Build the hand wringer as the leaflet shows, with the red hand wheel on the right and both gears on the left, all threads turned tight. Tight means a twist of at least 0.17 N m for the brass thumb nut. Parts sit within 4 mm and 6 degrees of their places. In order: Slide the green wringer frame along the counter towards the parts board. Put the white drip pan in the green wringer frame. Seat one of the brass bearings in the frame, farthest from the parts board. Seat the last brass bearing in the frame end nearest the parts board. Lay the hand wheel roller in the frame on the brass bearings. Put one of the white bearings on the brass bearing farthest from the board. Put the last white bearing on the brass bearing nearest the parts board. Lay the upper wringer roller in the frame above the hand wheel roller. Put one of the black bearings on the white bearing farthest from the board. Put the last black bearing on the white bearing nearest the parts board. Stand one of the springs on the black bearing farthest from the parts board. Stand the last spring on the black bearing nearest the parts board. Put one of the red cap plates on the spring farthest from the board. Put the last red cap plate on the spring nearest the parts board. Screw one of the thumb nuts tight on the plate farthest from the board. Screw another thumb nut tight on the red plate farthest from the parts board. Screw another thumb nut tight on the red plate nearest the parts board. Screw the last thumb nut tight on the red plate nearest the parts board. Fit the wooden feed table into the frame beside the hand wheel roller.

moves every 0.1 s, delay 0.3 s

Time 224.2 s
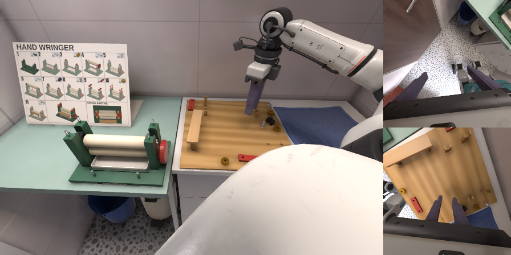C542 R554591374500600500564500577032e604542321 L404542221500600500567500574128e415488147 E452542

R528510508500513499500
R516513505500508499500
R507515502
R502510501501501500500e501504498
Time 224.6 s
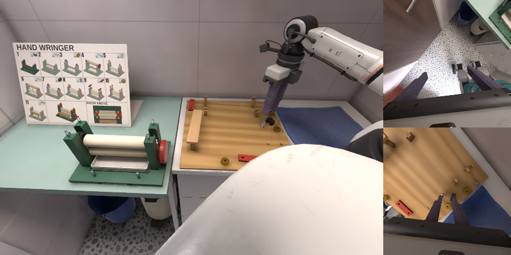C542 R572596379499600500584501555032e608543315 L403542221500600500567500574128e415488147 E452542

R500503500
hold
hold
hold
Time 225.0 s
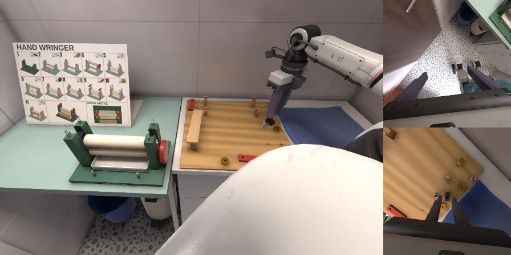C542 R577601381500600500588500548032e609544314 L403542221500600500567500574128e415488147 E452542

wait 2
R500505501
R500510501
R500513501
R500514500
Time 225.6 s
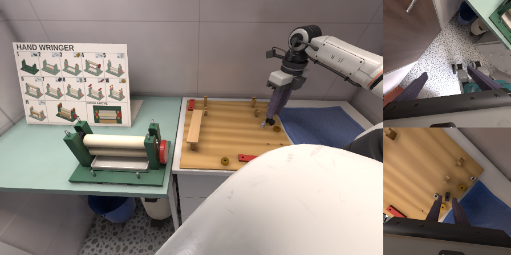C542 R577601380500600500588500548032e609544313 L403542221500600500567500574128e415488147 E452542

R500511500
R500507500
hold
hold
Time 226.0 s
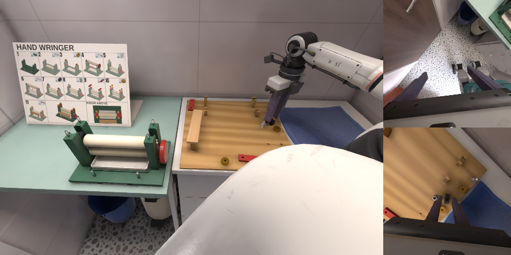C542 R576606381500600500588500548032e609544313 L403542221500600500567500574128e415488147 E452542

R500500500500500500475
hold
hold
hold
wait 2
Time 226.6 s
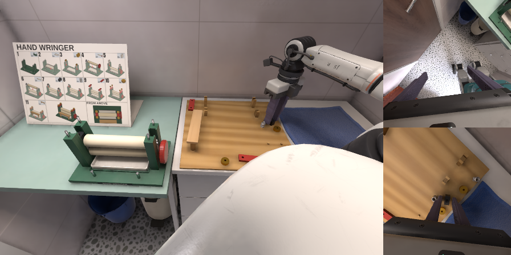C542 R577608381500600500588500548032e609544313 L403542221500600500567500574128e415488147 E452542

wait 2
R499491499
R496482498
R486479494500502499500
R474481489499504499500e496500506
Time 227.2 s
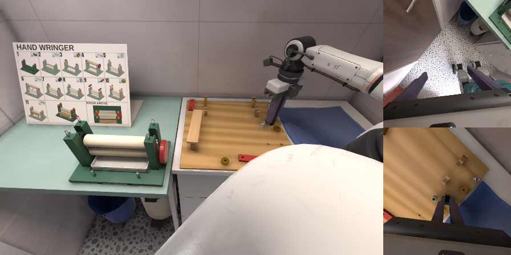C542 R577608381500600500588500548015e609544313 L403542221500600500567500574128e415488147 E452542

R463482484499506500500e494500509
R456482480499507501500e493500510
R453482479500507500500
R452482479500507500500
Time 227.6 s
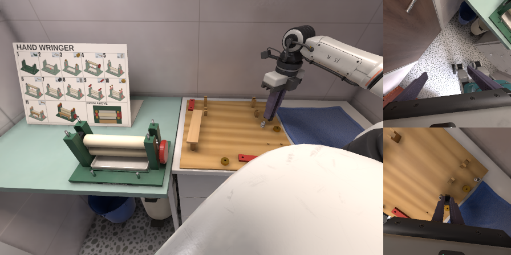C542 R570600378501600500589499545015e609544314 L403542221500600500567500574128e415488147 E452542

R452482478499507500500
R452482479499507501500
R452482479499507501500
R452482479499507501500
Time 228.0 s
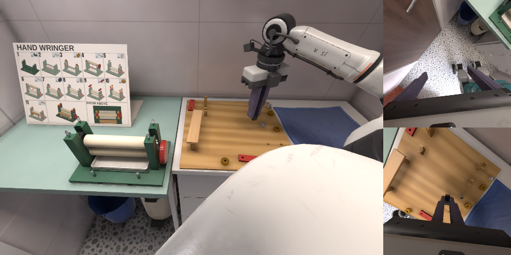C542 R551592369501600501593499536015e605542320 L403542221500600500567500574128e415488147 E452542

R452482479499507501500
R452482479500507500500
R453482479500507500500
R452482479500507501500e463480520
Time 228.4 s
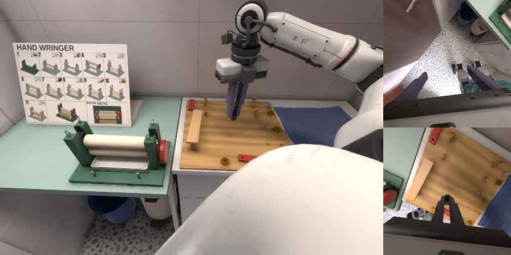C542 R527583359500600500597499524015e592536332 L403542221500600500567500574128e415488147 E452542

R452482479499507501500e461480518
R453481479499507501500e458479515
R453482479500507500500e456481513
R453482479500507501500e454480509
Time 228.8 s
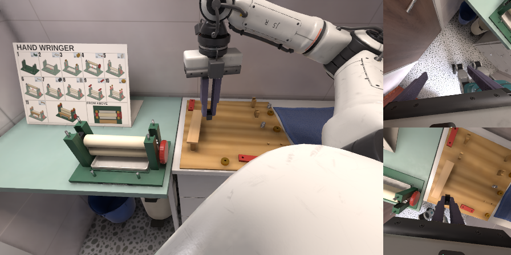C542 R509577350501600500599499515015e580530340 L403542221500600500567500574128e415488147 E452542

R454485479500507501500
R457489482500507501500
R466503486500505501500
R477516490500503501500
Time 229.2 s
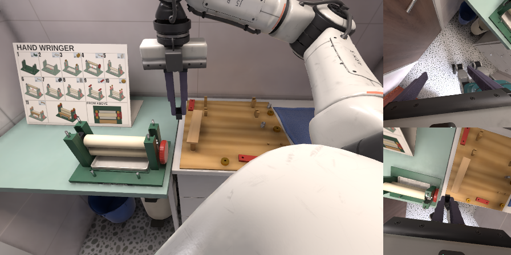C542 R489569341501600500600499505015e560521345 L403542221500600500567500574128e415488147 E452542

R489522495
R496520499
R500512500
hold
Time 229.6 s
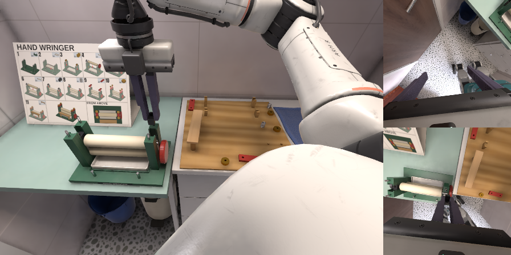C542 R474569334501600500600499497015e546518346 L403542221500600500567500574128e415488148 E452542

hold
hold
hold
hold
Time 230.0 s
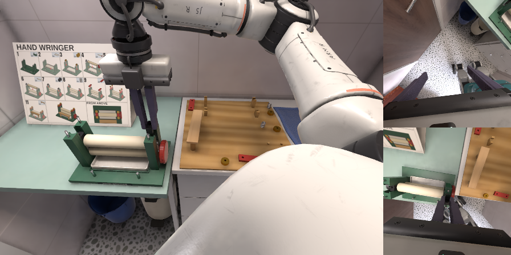C542 R473574334500600500600500497015e546520347 L403542221500600500567500574128e415488147 E452542

hold
R500501500500501500500
R499503501
R499505501500501499500
R500505500
R500505500500500500500
R500505500
